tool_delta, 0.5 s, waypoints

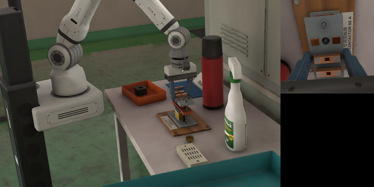R 106 645 1638, -1 100 0, -96 -1 -26, 56. Camera 1553, -3 36 93, 100 8 0

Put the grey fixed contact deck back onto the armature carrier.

R500500512500500500490
